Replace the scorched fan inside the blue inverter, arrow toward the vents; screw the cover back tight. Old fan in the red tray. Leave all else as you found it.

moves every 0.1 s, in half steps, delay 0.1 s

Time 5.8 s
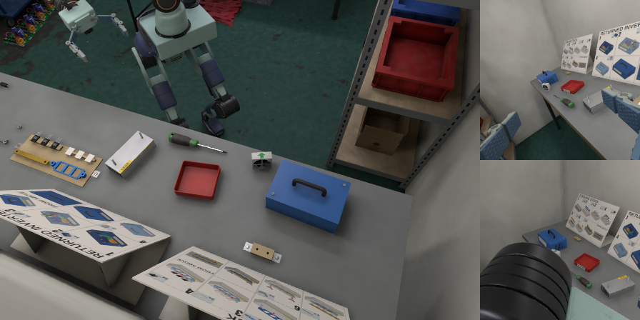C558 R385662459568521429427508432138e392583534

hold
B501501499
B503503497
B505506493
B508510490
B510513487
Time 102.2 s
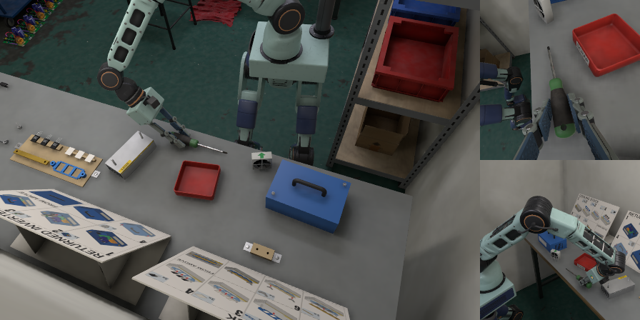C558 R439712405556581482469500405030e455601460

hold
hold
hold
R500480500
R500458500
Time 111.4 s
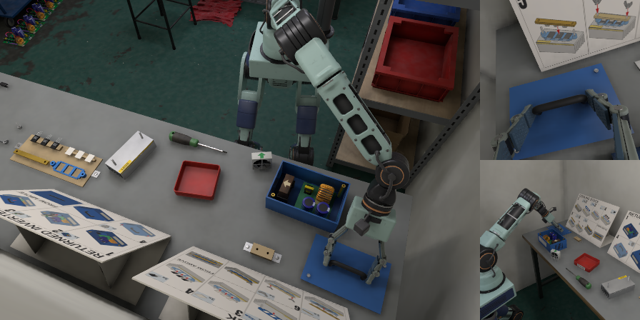C558 R556712301477582448409500541094e526617402

hold
hold
hold
hold
R500482500
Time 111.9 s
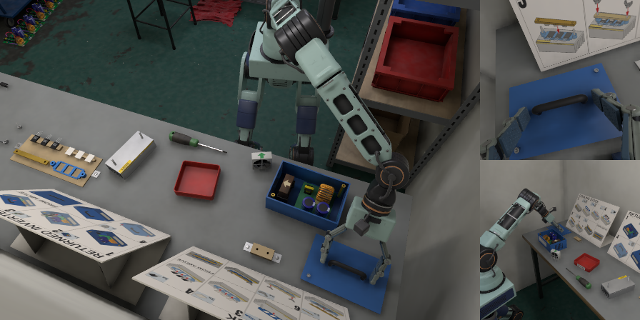C558 R556712301477582448409500541112e526618402

R500460500
R501438502e490474511
R499426503e489470514
R493424508e487464519
R487434519500500500460
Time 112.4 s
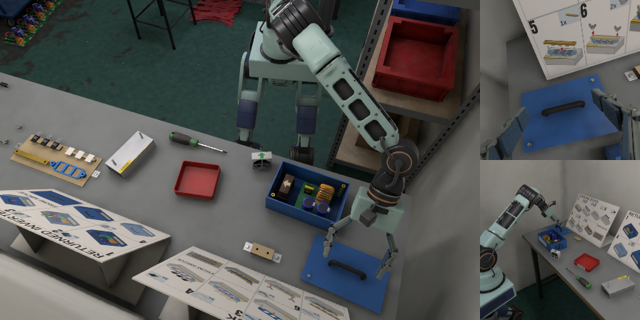C558 R556698301477582447409500541112e524612405

R475450541500500500460
R463468562500500500460
R452484580500500500460
R444496593502500499460
R439500600503500501460e460434570
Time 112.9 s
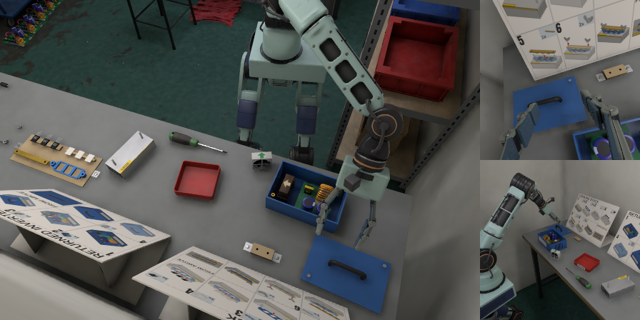C558 R547688317477581447408501540071e516596416

R438502603503500501471e467438575
R439502600e479442581
R441502599e488446583
R441500599e496450586
R442502596
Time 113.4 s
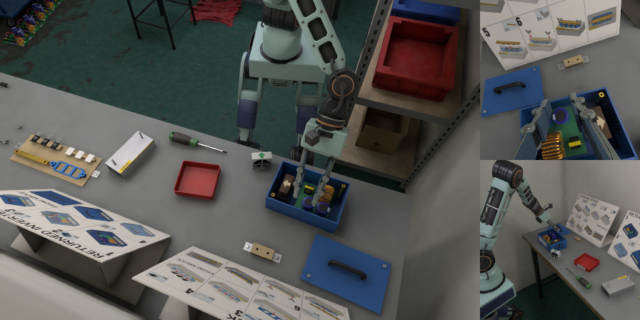C558 R530688345477582447408500540035e509578438

R457508572
R474512543
R489510519
hold
R500500500
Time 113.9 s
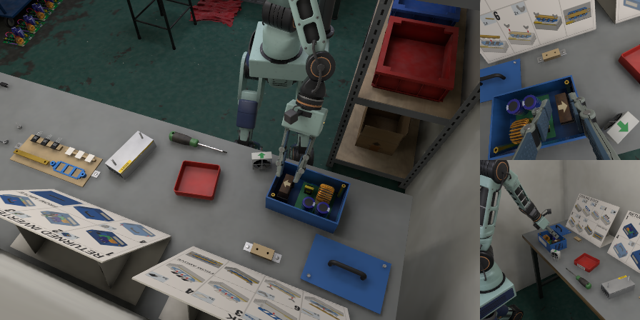C558 R522690359477582447408500540035e511571453

hold
R499502498
R499512498
R500522500
R500530500
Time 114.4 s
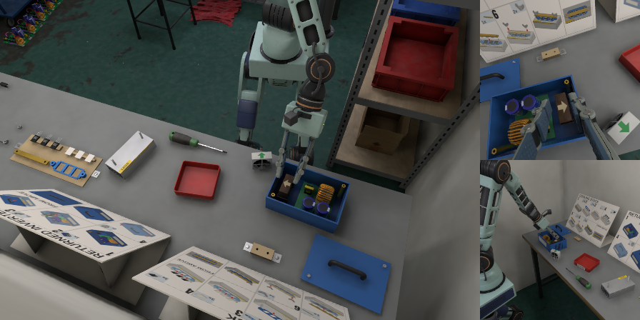C558 R522691359477582448408500540035e510572452

R500534500
R500532500
R500528500
R502524499
R500522500
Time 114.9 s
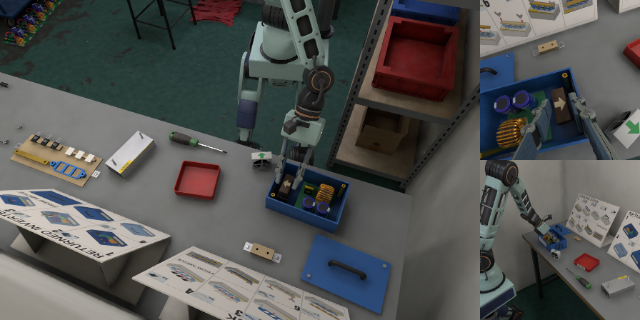C558 R522700359477582448408500540035e508575445

R498514501
R498506501
hold
hold
R498502501500500500465
hold
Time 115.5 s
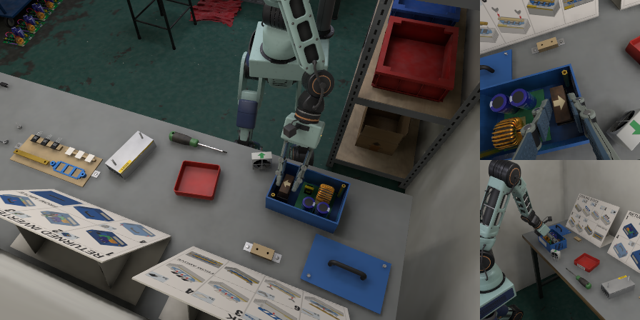C558 R522702359477582448408500540035e508576442

R500500500
hold
hold
hold
hold
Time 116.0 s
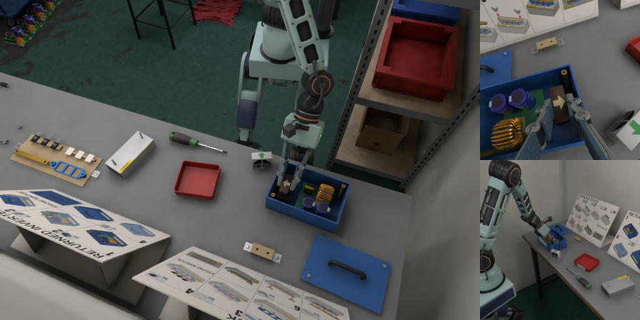C558 R522702359477582448408500540024e508576442

hold
R500484500
R500466500
R501446502
R500436500
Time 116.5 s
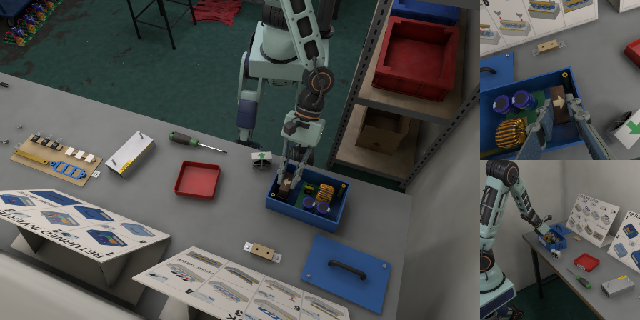C558 R522699359477582448408500540024e509575445

R498430501
R492432502
R475442503500506500500
R451458508500512500500
R417476513500520500500
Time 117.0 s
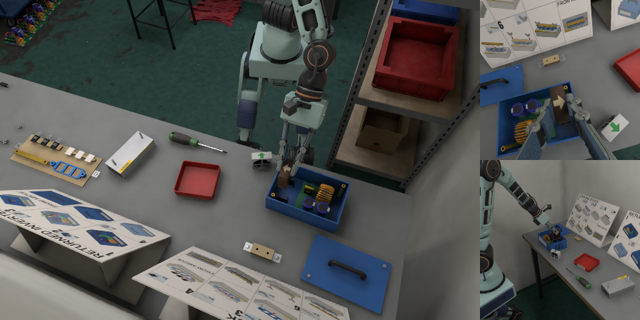C558 R519681359476582448409500542024e514568460

R389492517498528501500
R375498517498532501500
R372500519500532500500
R374500520501530502500e470504497
R375500522501530502500
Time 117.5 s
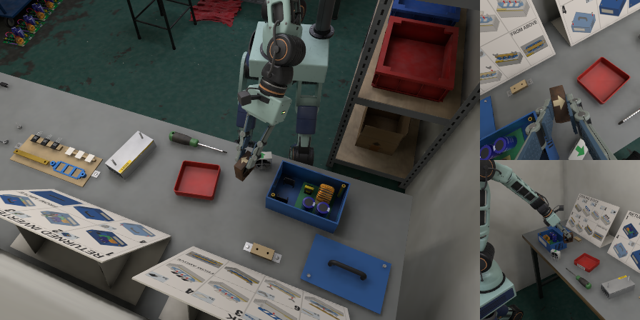C558 R490678363465582455422501563024e512567465

R377500521501532502500
R385504519500530500500
R409522514498522501500
R438538509499514503500
R471544505499508503500
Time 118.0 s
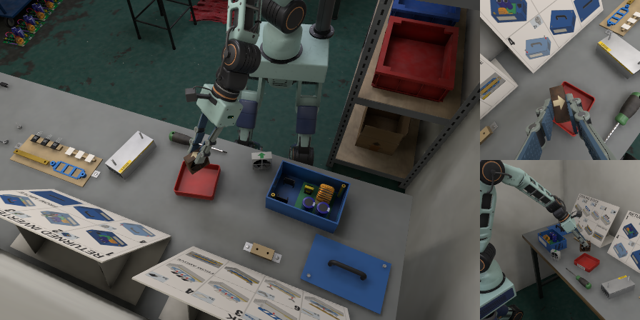C558 R459680369454582466441500581024e503570462

R494538501
R503522501
hold
R502500499
hold
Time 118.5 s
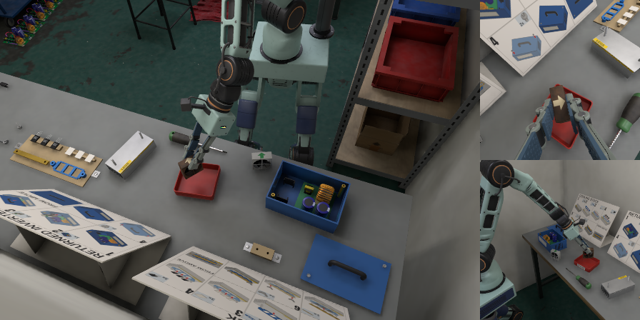C558 R455688369452582468444500583024e499572457

hold
hold
R504512498
R506528499
R506544499
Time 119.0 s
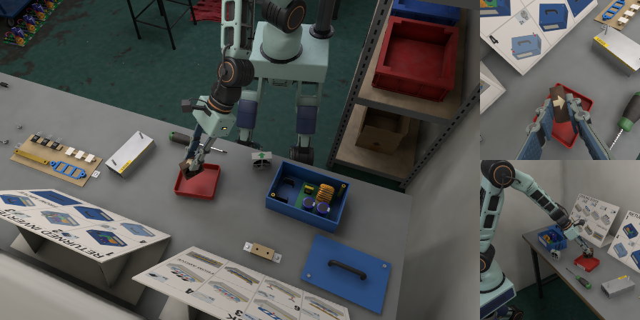C558 R456690369453582468444500583024e498573456

R510552498
R507548497e477520471
R504538498
R501520502
R501506502500500500518
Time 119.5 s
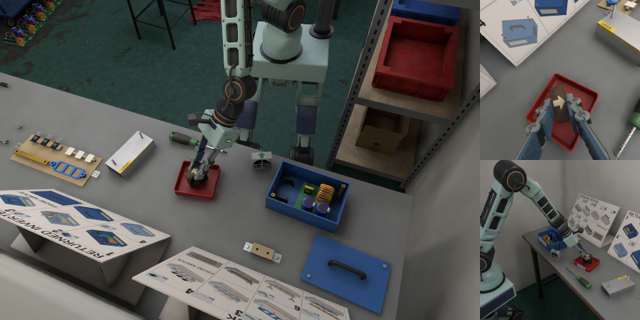C558 R457702368452582468444500583024e494577448

hold
hold
hold
hold
hold
R500482500
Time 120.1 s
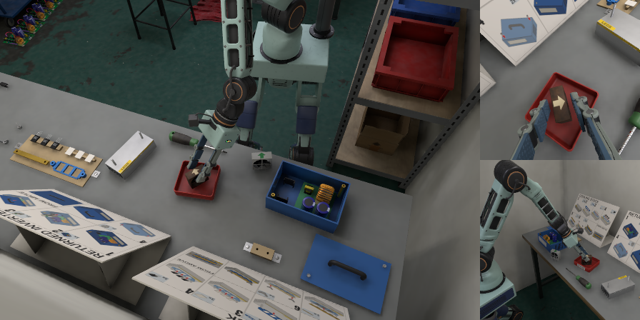C558 R458702369452582468444500583042e494578448

R502464499
R505444502500502500500
R513438505500504500503
R540448510500512500500
R565468516502520499500
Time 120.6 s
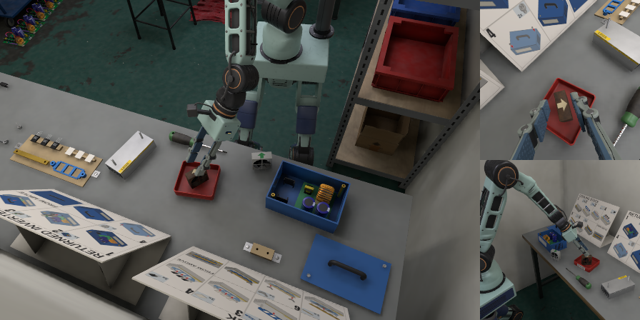C558 R459691369452582468445500584042e499573454

R590486521502528499500
R604498528500534500500
R609502528500536500500
R610502527502536499500
R610504527502536499500
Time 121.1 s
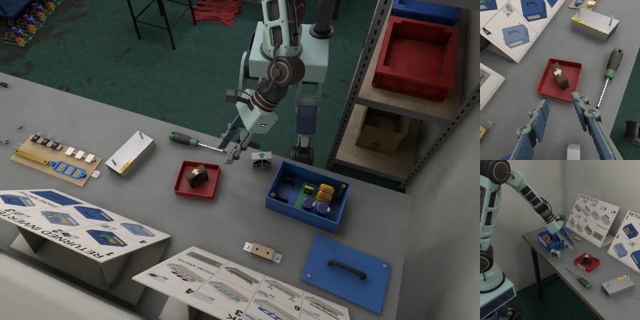C558 R483687375445582481469501595045e509571453

R604506528502534499500e513518454
R574510520502524499500
R543514511502514499500
R518512505502508499500
hold
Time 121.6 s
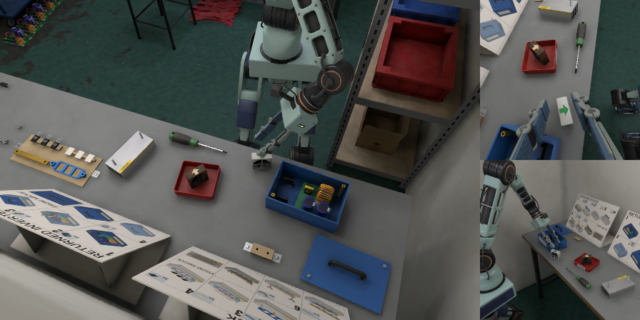C558 R505688381442582496493500600045e513575443

hold
R500500500
R502502499500500500495
R502512499
R499524498
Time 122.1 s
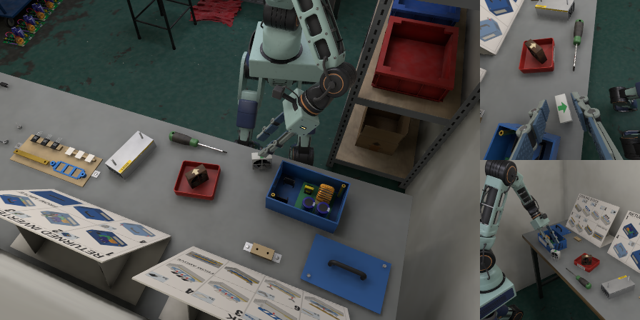C558 R506689381443582497495500600043e513576442

R499534498
R502538499
R502536499
R502530499
R500526500
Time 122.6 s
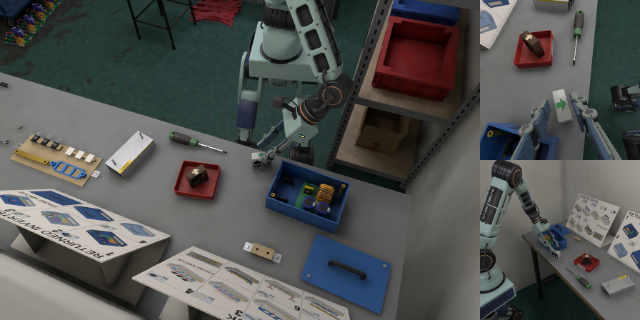C558 R506698381442582497495500600040e512579436

R500524500
R500514500
hold
hold
R500500500500502500460
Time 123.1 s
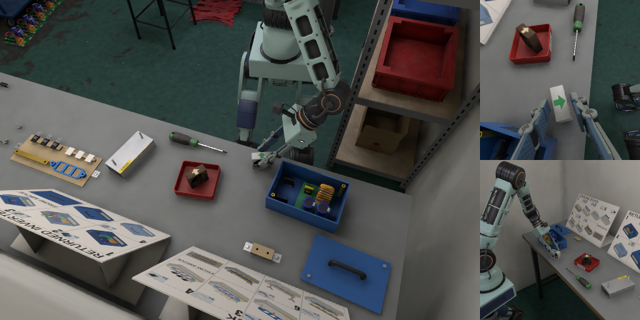C558 R506702381442582497495500600040e512581433

hold
R500500500500500500500
hold
hold
hold
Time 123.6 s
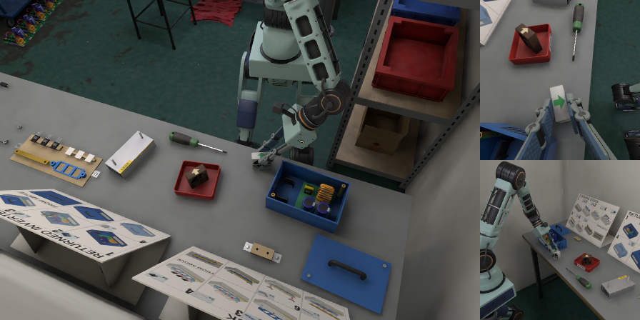C558 R506702381442582498495500600024e512581433

hold
hold
R500482500
R500460500
R500438500
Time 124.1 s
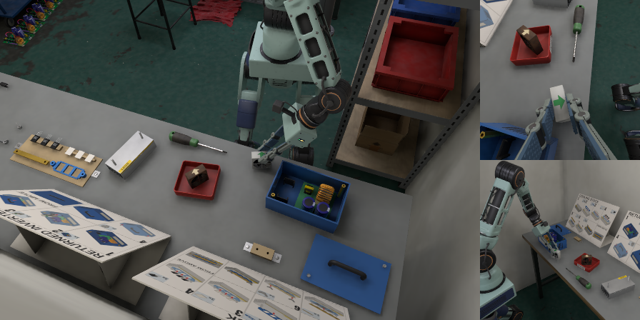C558 R506700381442582497495500600024e512581434

R502424499500498500500
R505422496500494500500
R508430489500486500500
R516452477501468502500
R523472465501448502500
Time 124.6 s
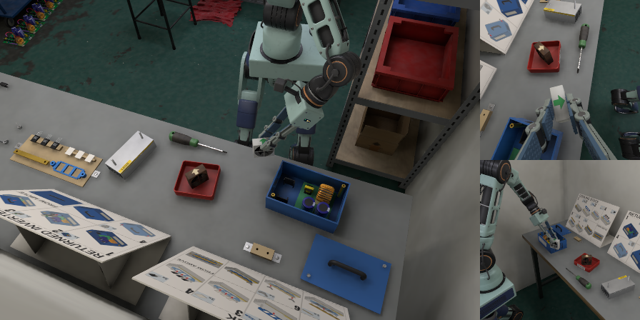C558 R508681379443582492486500599024e515573447

R531490454500434500500e503486539
R534496451498428501500e499486540
R537500447498422501500
R539500446499422498500
R535508452499432498500
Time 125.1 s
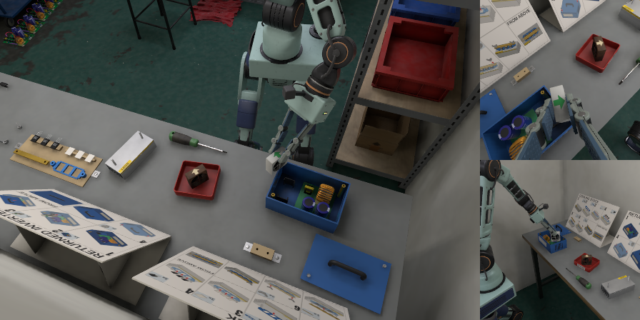C558 R517679366459582459429499570024e516569457

R527520463500446500500
R517542476500464500500
R507558488499482498500
R503556496
R500540500
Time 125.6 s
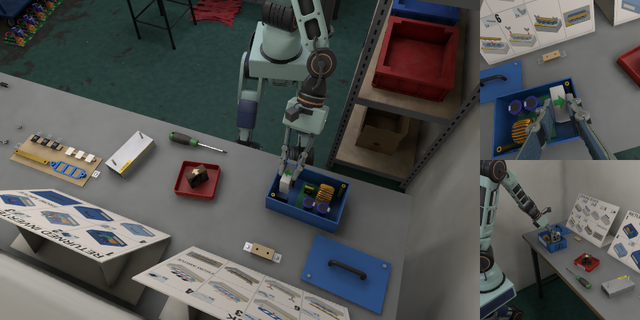C558 R522689359477582448408500540024e512570455

R501522502500500500500
hold
R500500500
hold
hold
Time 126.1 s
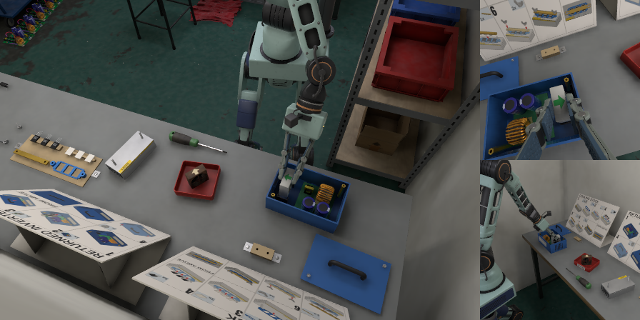C558 R522693359477582448408500540024e511572450

hold
R500502500
R500506500500498500500
R500510500
R500512500
R500512500500498500500
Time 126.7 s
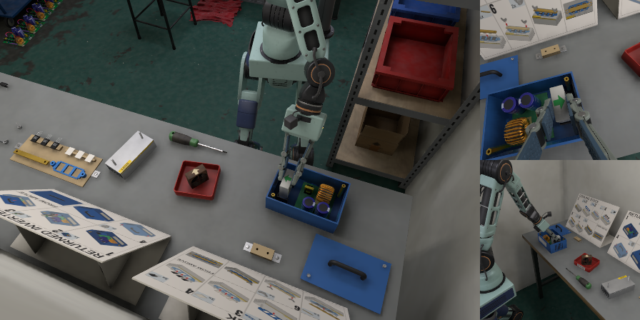C558 R522695359478582447408500539024e511573449

R500512500
R501512497
R501510497
R502510499
R502510499
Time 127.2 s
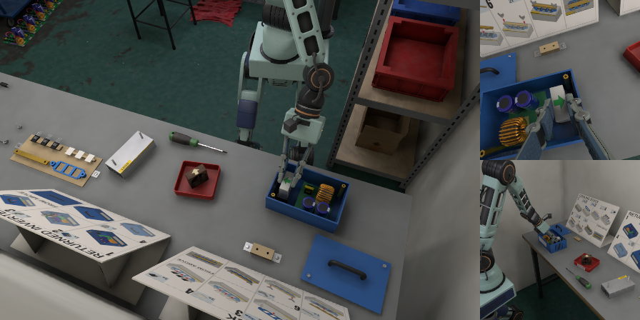C558 R522698359478582448408500539024e510574446

R501512497
R499512498
R499512498
R499512498
R501512497
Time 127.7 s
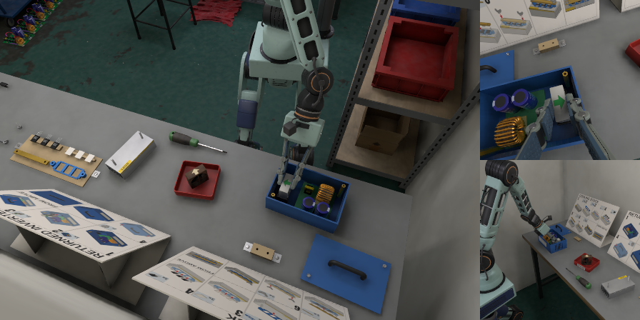C558 R522701359478582447408500539024e509575444

R501512497
R500500500500500500500
hold
hold
hold
hold
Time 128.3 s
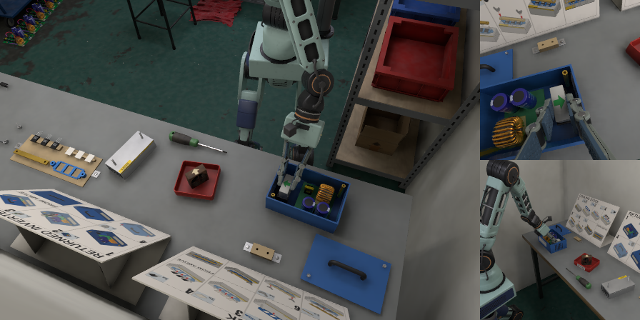C558 R522702359477582448408499539024e509576443

hold
R499500498500500500510
R499500498499500498509
hold
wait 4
R500476500
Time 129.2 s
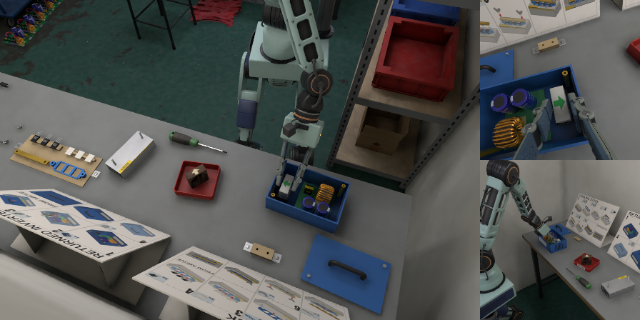C558 R522702359478582447408500539033e509576443

R502440499500500500540
R511428486500500500540
R523442465500500500540
R540466435501500502540
R556488409500500500540
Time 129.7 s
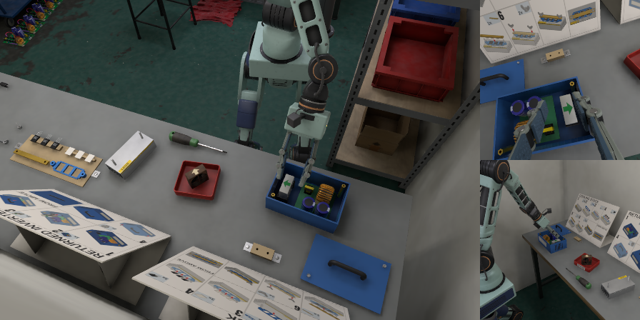C558 R524689355478582447408500539056e512572451

R564500392500500500540
R564502392500502500530
R566498391
R564500392e525570413
R563502390e534576417
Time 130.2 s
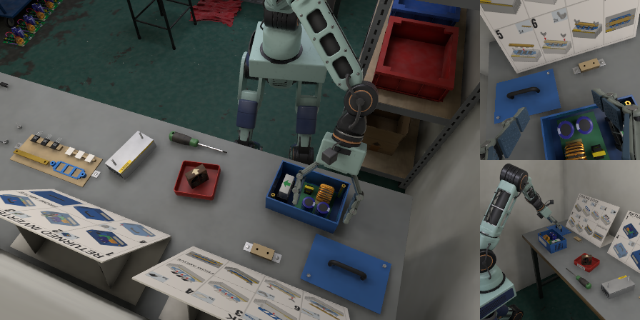C558 R541687328477583449408499540114e513586426

R564502392496502500500e546582425
R554514413
R537534438
R518544463
R506542484
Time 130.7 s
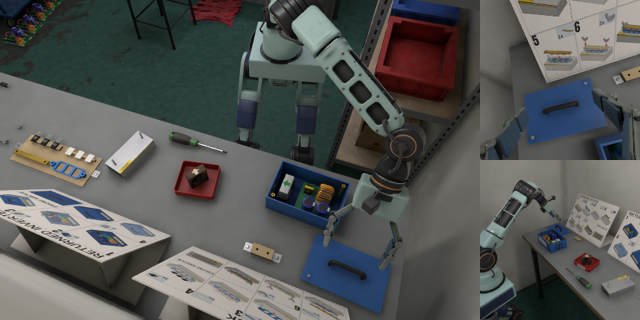C558 R556691303476583449409499541114e524607407

R500528496
hold
hold
R500500500
hold
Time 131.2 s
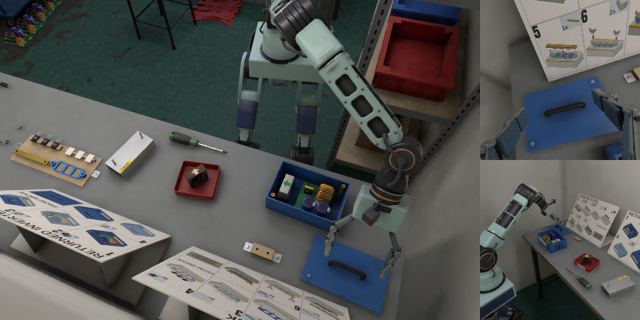C558 R557697301477582447409500541114e525611405

R500508500
R498518501
R497532499
R497542499
R498544501
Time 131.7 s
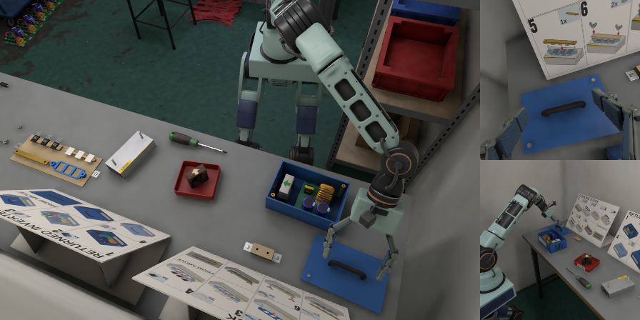C558 R556702301477582447409500541114e526612405

R500536500
R500532500
R497528499
R500518500
hold
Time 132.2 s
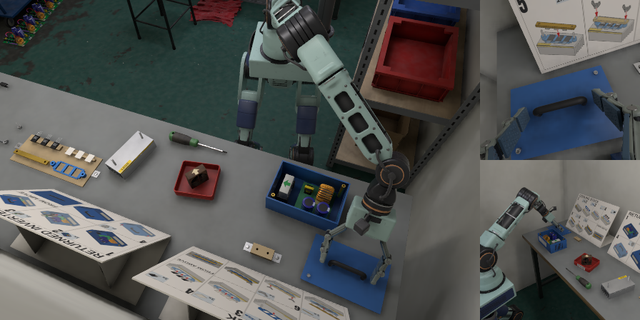C558 R556712301476582447409500541114e527616403

hold
R498500501500500500460
R498500501500500500460
R500500500500500500460
R500500500500500500460
R500500500500500500460
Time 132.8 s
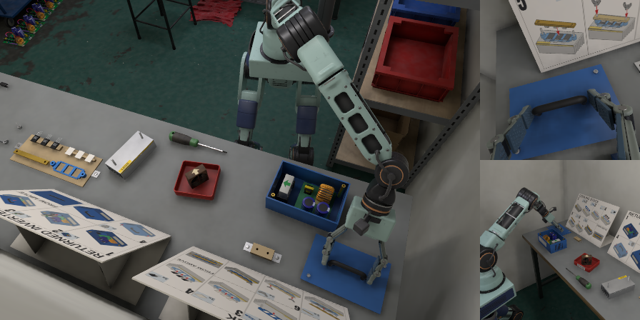C558 R556712301477582447409500540095e527616403

R500500500500500500490
R500502500500500500490
R500502500500500500490
hold
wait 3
R499484498
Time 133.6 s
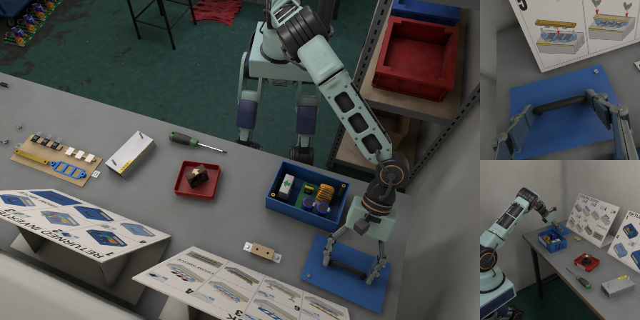C558 R556712301477582447409500540094e527616403

R499464498e489488505
R500436500
R499420503
R501414502
R498422505
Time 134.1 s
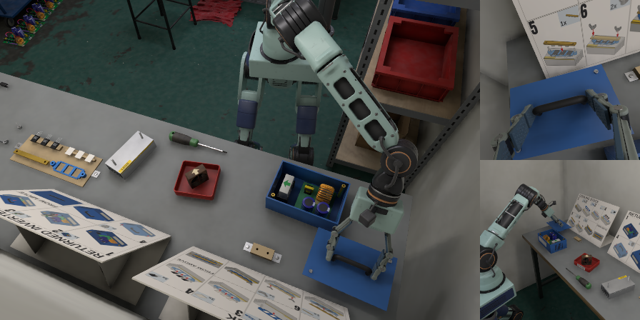C558 R556698301477582447409500540094e525611405

R493434519
R483454539
R474474561
R467490580e462440551
R464496588
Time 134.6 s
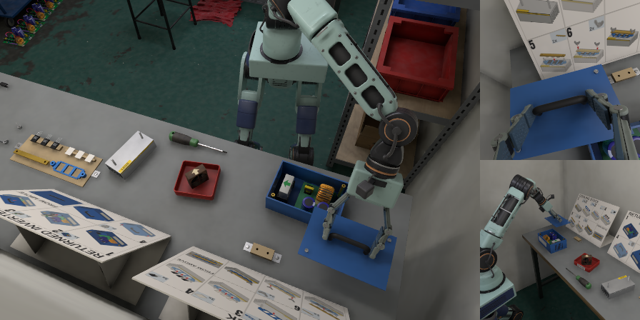C558 R552685311477581447408501540094e521598414

R463498591503500501500
R463498591
R463500591
R461500591
R462502589
